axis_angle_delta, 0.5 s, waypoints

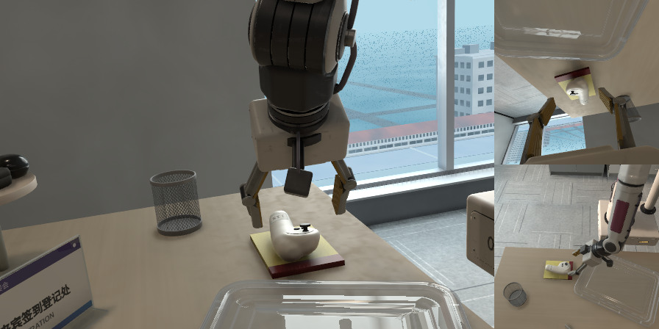R 301 -240 98, -11 -57 -82, 99 -13 -5, 98. Camera 469 355 325, -17 -95 -25, -97 20 -10

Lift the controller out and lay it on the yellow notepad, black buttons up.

position: 0.2 1.3 4.2; rotation: 0.70 -0.42 -0.58 1.2
